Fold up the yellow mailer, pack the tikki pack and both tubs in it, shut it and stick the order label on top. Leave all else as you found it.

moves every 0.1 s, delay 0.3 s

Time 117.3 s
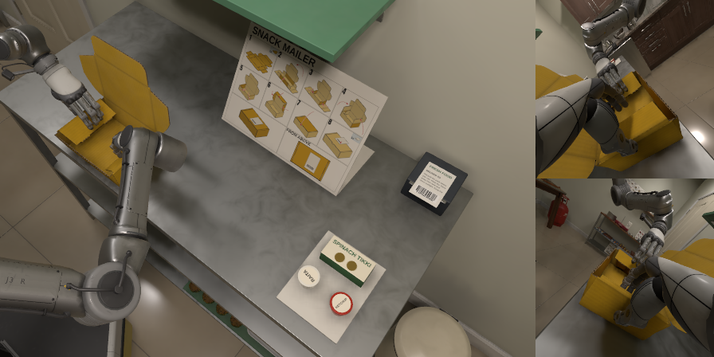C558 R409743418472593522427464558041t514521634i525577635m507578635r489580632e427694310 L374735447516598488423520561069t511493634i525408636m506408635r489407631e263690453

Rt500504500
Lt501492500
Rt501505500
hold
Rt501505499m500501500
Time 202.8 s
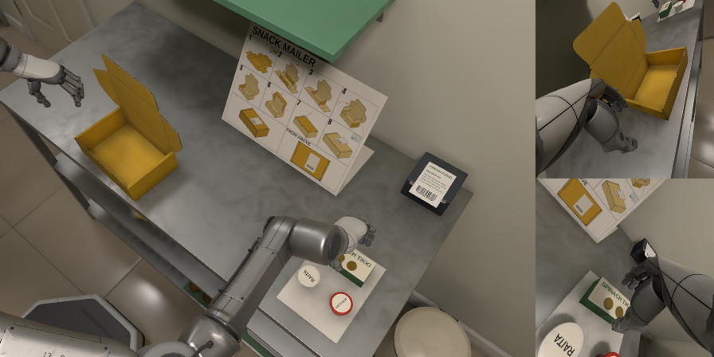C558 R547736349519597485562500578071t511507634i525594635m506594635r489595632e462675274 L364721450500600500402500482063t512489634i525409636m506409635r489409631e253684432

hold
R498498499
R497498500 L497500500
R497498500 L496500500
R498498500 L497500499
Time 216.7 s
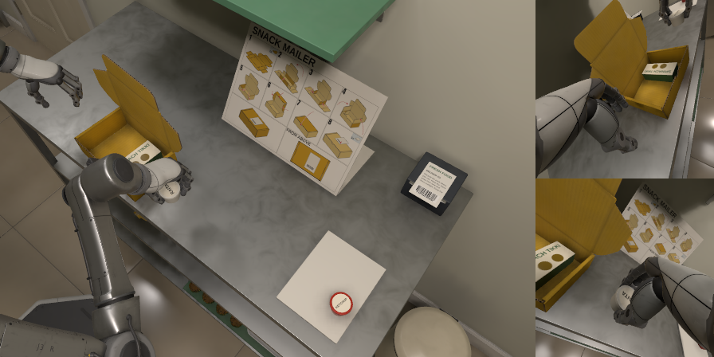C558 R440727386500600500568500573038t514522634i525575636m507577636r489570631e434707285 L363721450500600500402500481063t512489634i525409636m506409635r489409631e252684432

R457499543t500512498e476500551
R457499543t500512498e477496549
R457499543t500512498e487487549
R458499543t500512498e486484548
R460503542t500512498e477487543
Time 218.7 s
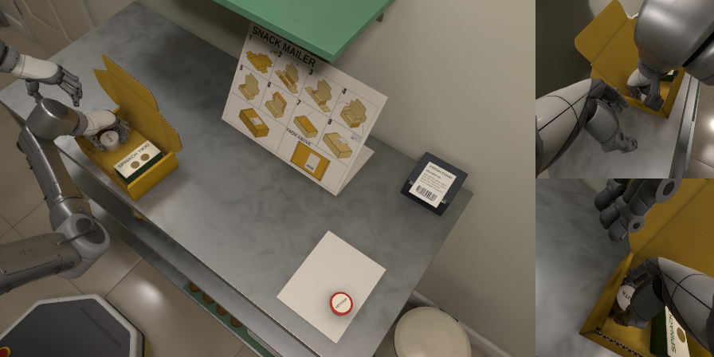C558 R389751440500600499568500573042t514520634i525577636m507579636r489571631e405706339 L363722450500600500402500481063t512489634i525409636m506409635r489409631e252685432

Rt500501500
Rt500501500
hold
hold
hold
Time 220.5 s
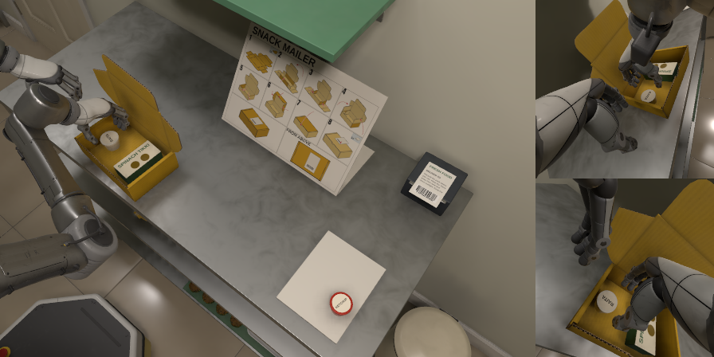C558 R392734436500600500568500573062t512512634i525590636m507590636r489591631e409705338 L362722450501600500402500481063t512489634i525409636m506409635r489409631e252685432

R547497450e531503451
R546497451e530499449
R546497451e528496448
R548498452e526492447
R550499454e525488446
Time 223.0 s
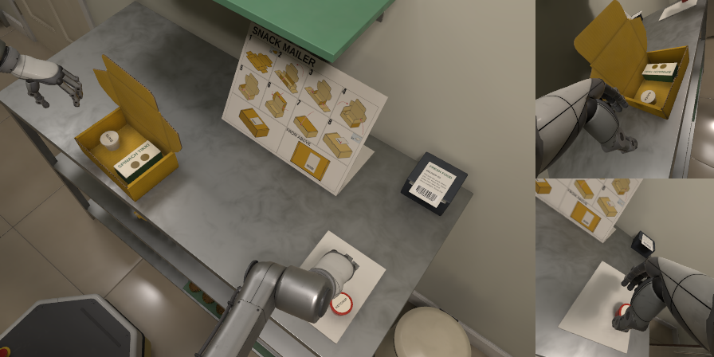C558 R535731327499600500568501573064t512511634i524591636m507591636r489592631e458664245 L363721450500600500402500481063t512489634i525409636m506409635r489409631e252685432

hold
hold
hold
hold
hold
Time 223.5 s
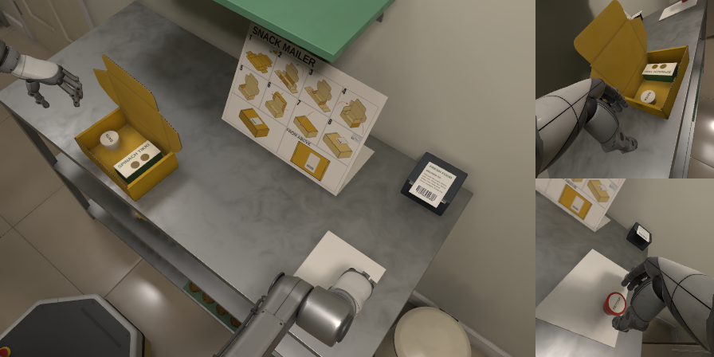C558 R541737321500600500568500573064t512511634i524591636m507591636r489592631e459665248 L363721450500600500402500481063t512489634i525409636m506409635r489409631e252685432

R497499501
hold
hold
hold
R501513501
R503526502501500500500
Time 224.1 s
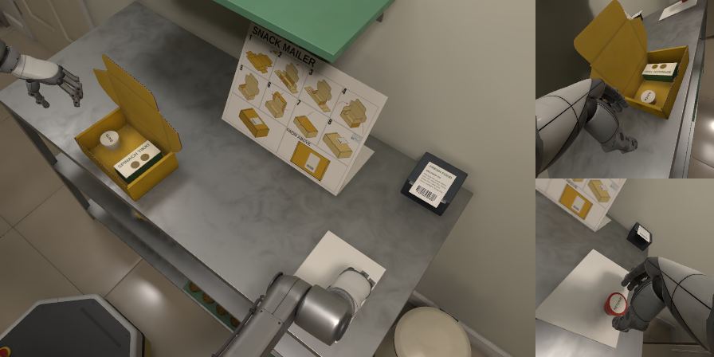C558 R541737322500600499568500573064t512511634i524591636m507591636r489592631e459666248 L363721450500600500402500481063t512489634i525409636m506409635r489409631e252685432

R502526502
R500519500t500502500m500498500r500498500
R498511499t501506500i500496500m500494500r500495500
R498504499
Rm500494500r500495500
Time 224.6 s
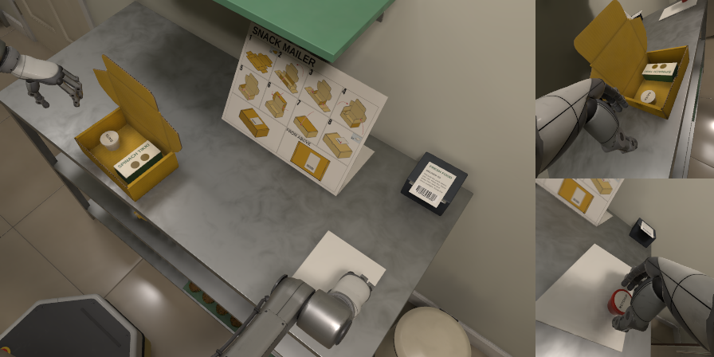C558 R542744322499600500568500573064t512511634i524591636m507591636r489592631e458670252 L363721450500600500402500481063t512489634i525409636m506409635r489409631e252685432

R499499500t501504500i500495500m500494500r500495500
Rm500494500r500495500
Rt501504500i500495500m500494500r500495500
Rt501504500i500494499m500494499r500495500
Rt501504500i500494499m500494499r500495500
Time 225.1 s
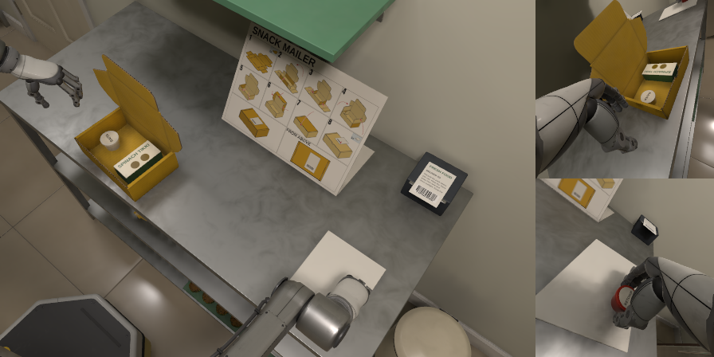C558 R542749322500600500568500573051t513517634i524586636m507582636r489585631e458672254 L363721450500600500402500481063t512489634i525409636m506409635r489409631e252685432

Rt500499500i500494500m500499500r500495500
Rr500495500
Ri500496500r500495500
R498497499i500494500m500500499r500495500
Rt500505499i500498499m500498499
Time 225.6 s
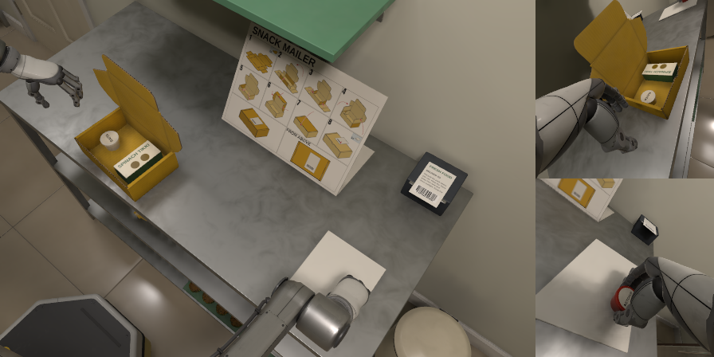C558 R542749322500600500568500573041t514520634i524577635m507577636r489577631e458672254 L363721450500600500402500481063t512489634i525409636m506409635r489409631e252685432

Rt501510499i500497499m500497499
Rt501513498i500496498m500496499
Rt501511498
R499484500t500508499i499495499r500499500
R498458501t500508499
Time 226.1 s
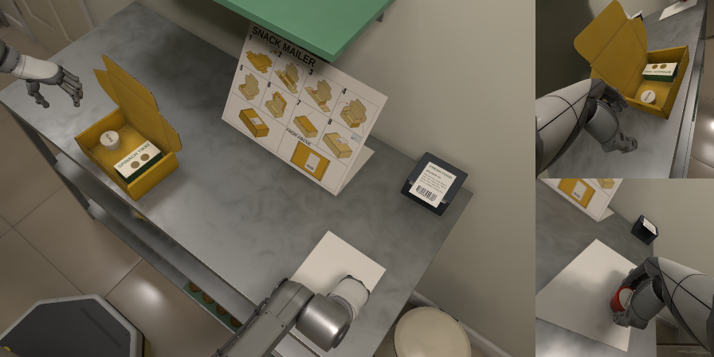C558 R542749322500600500568500573040t514520634i525575635m507577635r489570631e458672253 L363721450500600500402500481063t512489634i525409636m506409635r489409631e252685432

R489446505t500508499e505471481
R472453514500499500500t501510499i499494499
R458469524500497500500t501511499m500495499 L499497502496501497500t500498500m500501500r500501500
R448486530500497501500t501512498i500493499 L500494506488504490500t500499500i500501500
R444497534500497501500t501512498 L501491509482506485500e490491502
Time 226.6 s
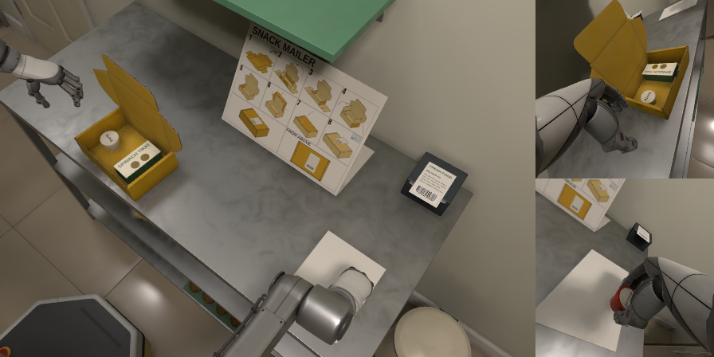C558 R542738323500600500568500573039t514521634i525575635m507577635r489569631e459665248 L363721450500600500402500481063t512489634i525409636m506409635r489409631e252684432

R443500535500496501500t501512498 L501490510480506483500
R443499534500496501500t501511498i499493498 L502489510480505483500
R443499533500497501500t501511498 L502489510480505483500
R443499533500497500500t500511498 L503489509480505483500
R444499533500496500500t500511499 L503490509480505483500
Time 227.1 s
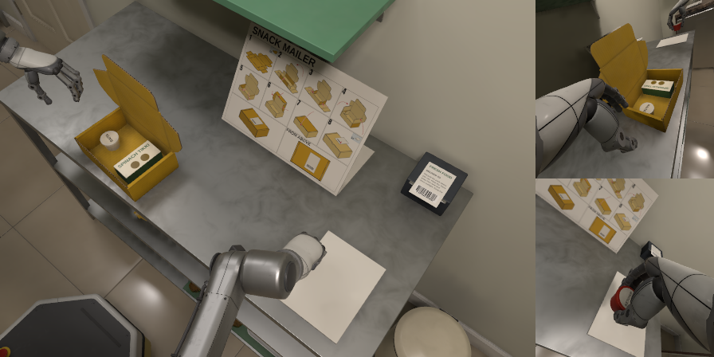C558 R517727337501600500565500576038t514521634i525574636m507577636r489569631e455667243 L364719452514597480402512486062t512488634i525410636m506410636r489410631e248681433

R444499533500496501500t500511498 L503491509480506483500
R444500533500497501500t500511498 L504491508480506483500
R444499534501497501500t500511498 L504491507480506483500
R444499533501496501500t500511498 L504492507480506483500
R444499532500496500500t500511498 L509490511481506484500
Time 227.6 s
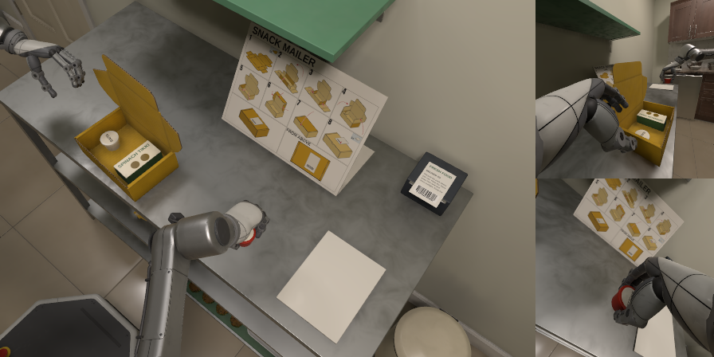C558 R488727356501600500560500580037t514522634i525573635m507576635r489569631e452679250 L367713455538575445408537487062t512488634i525410636m506410636r489410631e255686432

R444499533500497500500t500511498 L518486518483505486500
R444499534500497501500t500511498e490522544 L528482524488504491500
R446500534500496501500t500511498m500495498 L536479528495502496500
R448499536t500511498 L531481522
R450499540500497500500t500511498 L515490509
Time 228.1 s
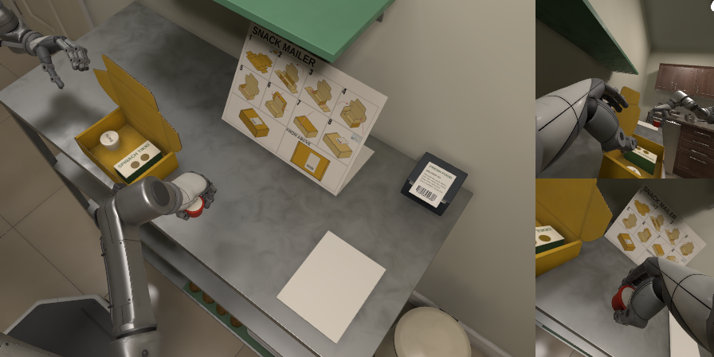C558 R454727376501600501555499584037t514522634i525573635m507576635r489569631e446694268 L373705461549532419423559477062t512488634i525410636m506410636r489410631e276693432

R452498543500497500500t500511498i499495499 L502497501
R453498545t500511498e481508558
R455499546500498501500t500511498e480504557
R457499547t500511498e477501555
R457502546501498500500t500511498e474499552
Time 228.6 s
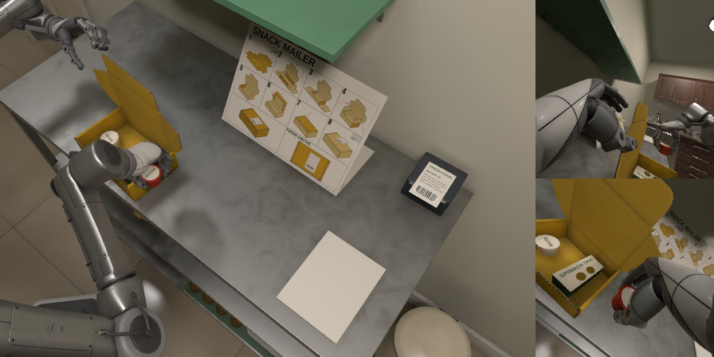C558 R427727398500600500550500586037t514522634i525573635m507576635r489569631e438704295 L385699470548526416424561476062t512488634i525410636m506410636r489410631e293685439

R458506544501498500500t500511498e472498547
R467521536t500511498e475500532
R482542522501499500500t500511498e481505511
R495550508t500511498e488508496
R502544501t500511498e492508492
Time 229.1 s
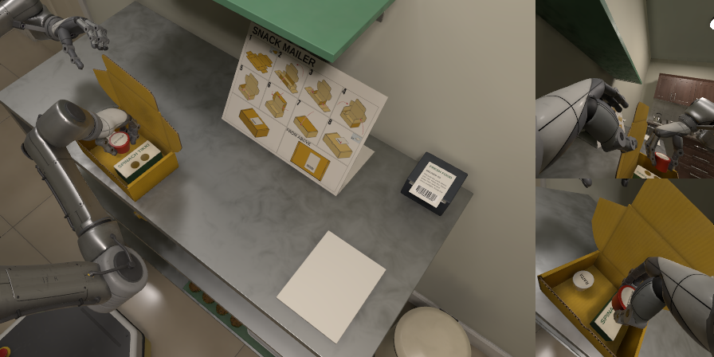C558 R404729424500600499548501588037t514522634i525574635m507576635r489569631e425705324 L384699471548527416424561476062t512488634i525410636m506410636r489410631e293685439

R504528499t500505499i500497499m500497499e496505494
R502513498t500501500i500499500m500499500
Rt500499500i500501500m500501500r500501500
hold
Ri500502500m500501500r500502500
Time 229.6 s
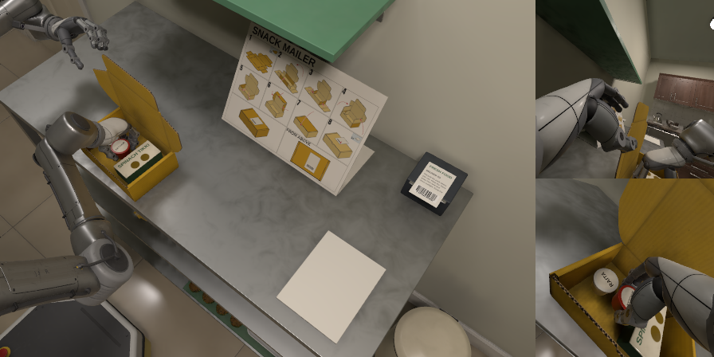C558 R399749431500600499547500588037t514521634i525574635m507576635r489569631e418708325 L385699471548527417424561476062t512488634i525410636m506410636r489410631e293685439

Rt500499500m500502500r500502500
R501499498t499495500i500505500m500506500r500505500
Rt499493500i500510500m500509500r500511500
Rt499495500i500509500m500507500r500512500
Rt500499500i500506500r500511500
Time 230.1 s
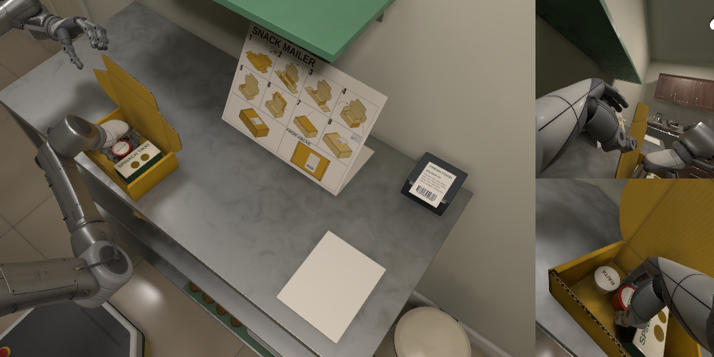C558 R399750431500600500547500588041t514520634i525576635m507578635r489571631e418708325 L384699471548527417424561476062t512488634i525410636m506410636r489410631e293685439

hold
hold
R500501498
R500504498
R500507499
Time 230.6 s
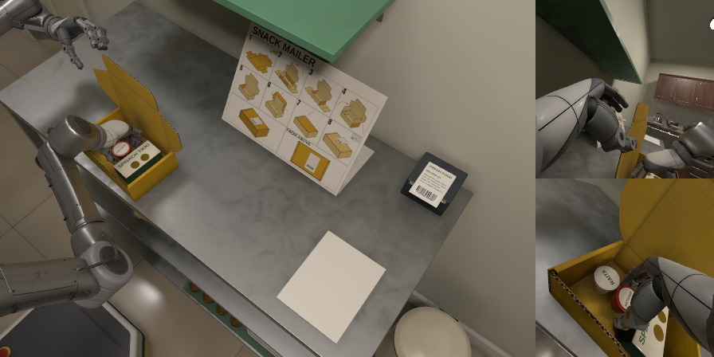C558 R399750431500600500547500588056t513514634i525586635m507587635r489586631e418708325 L384699471548527416424561476062t512488634i525410636m506410636r489410631e293685439

R500508499
R500506499
R500506498t500501500
hold
hold
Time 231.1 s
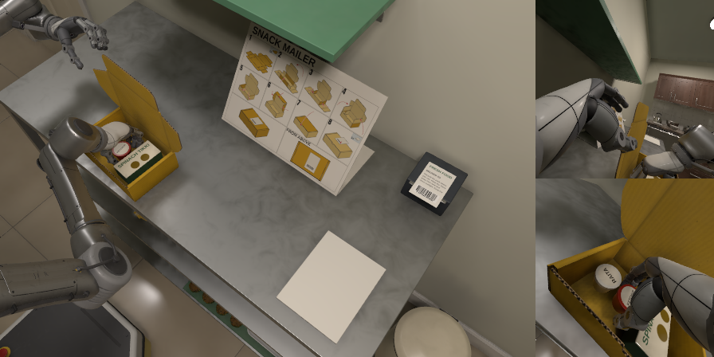C558 R399752431500600500547500588056t513514634i525586635m507586635r489587631e417708324 L384698471548527417424561476062t512488634i525410636m506410636r489410631e293685439

Ri500501500
hold
Rt500502500m500501501
Ri500502501 L502498498
hold
Rm500502501
hold
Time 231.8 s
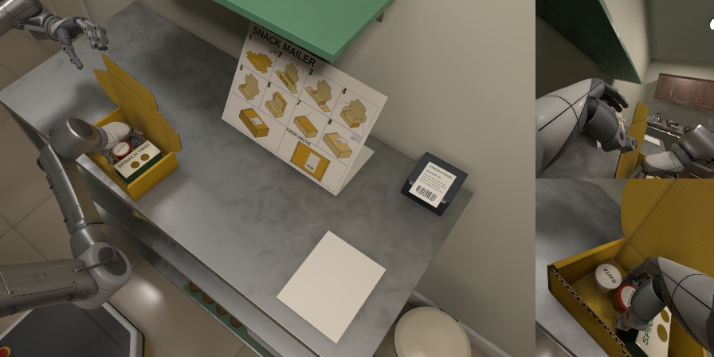C558 R399752431500600500547500588056t513514634i525586635m507586635r489587631e417708324 L384698471548527416424561476062t512488634i525410636m506410636r489410631e293685439

Rt500503500
Ri500503500 L502499498
L512499489
L524499477
L530499471e506510491
L530500472
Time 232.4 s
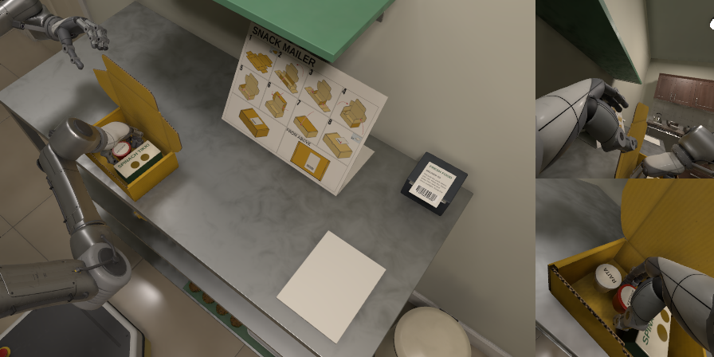C558 R399752431500600501547499588056t513514634i525586636m506586635r489587631e417709324 L385698470548527417424561476062t512488634i525410636m506410636r489410631e294685439

Ri500503500 L525499477
L519499482501500499500
Rm500502501 L511500490508500492500
Rt501503501i500503500 L505501497516500485500
L502502500520500482500
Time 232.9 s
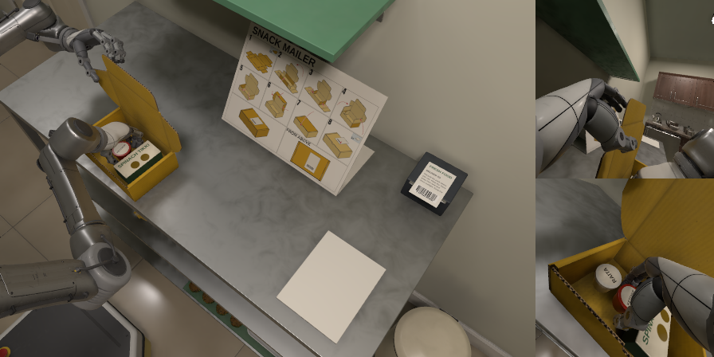C558 R399752431500600501547499589056t513514634i525586635m506587635r489587631e417708324 L399698457548527416424561476062t512488634i525410636m506410636r489410631e297690434

L501502500520500481500
Rt501504500i500499500 L498500497521498481500
Ri500498500 L494500493521496482500e494508494
Rt501504499 L492501491520494482500e489512491
Ri500497500m500503500 L493503491520494482500t500501499i501502499
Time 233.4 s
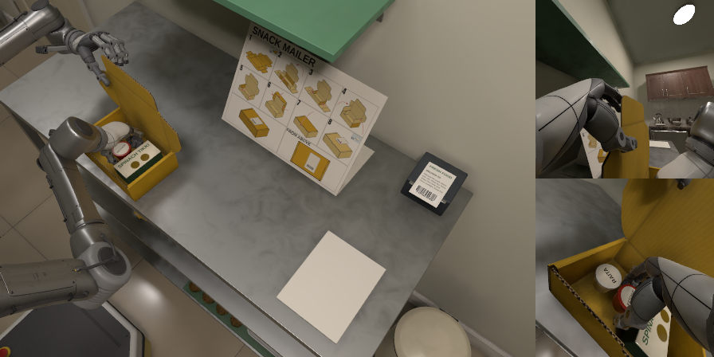C558 R399752431500600500547500588057t513515635i525589635m506586635r489587631e417708325 L402699456556535425443582496062t512488634i525409636m506410636r489410631e304691432

L494506492520494481500
Ri500497500 L494509492520494480500i502504500
Ri500496500 L494515492519493480500t499504500
Rm501501501 L495521492518493481500t499506500i503506500
L497522495512496486500t499509501i503508500
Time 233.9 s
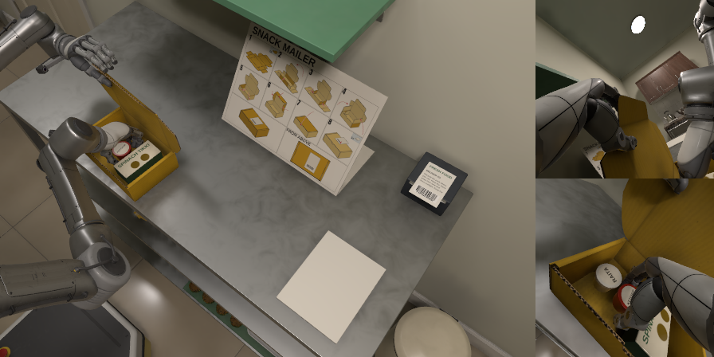C558 R399752431500600500547499588057t513515634i525589635m506588635r489587631e417708325 L399701453576537447472593525061t513486634i523407635m506410636r489410631e298699426

Rt500503500i500495500 L500520497506499494500t498509501
L502512498t499509500i501510500
Rm500500501 Lt498510500m500499500r500499500
Rt500503500i500496500 L503493502494503506500t498513500i501505501m500495500r500495500
L504482504486506512500t498514500i501503501
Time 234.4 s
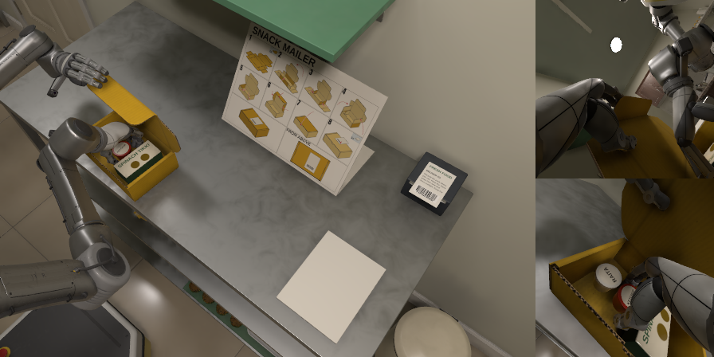C558 R399752431500600501547499588056t513515634i525588635m507588635r489587631e417708325 L397709451590525463494589545061t513485634i525406635m506410636r489410631e299705418

L505481505483507515500t498511499m500497500r500497500e499489516
L504485505482506516500t499505499i500501500e497489515
L498489509484504515500t500497500i499503499m500501499r500502500
L490491514487503513500t501486501i498504500m500504500r500501500
L480495520493502508500t501477500i498506499m500506499r500499500
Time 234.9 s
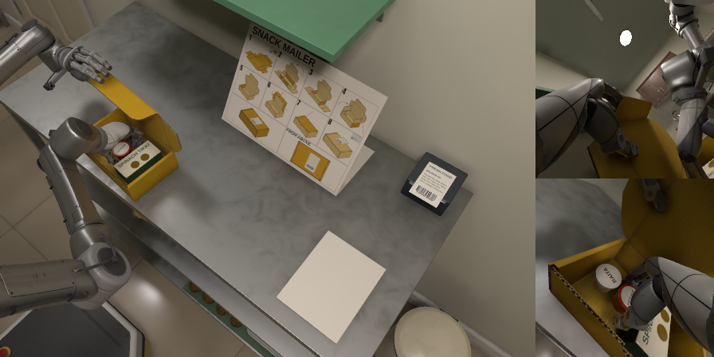C558 R399752431500600501547499588056t513515634i525586636m506587635r489587631e417709325 L398704452583530452484594531076t510500634i527409636m506406636r489405631e299702422

L472497526t501497500i499494500m500499500r500499500
L468499528i500492500m500496500
Rt501504501 L469501529t500501500i501502500m500501501r500501500
Ri500499500 L479515527505497504500i500505500m500505500r500505500
L491530525510495510500m500505500r500508500
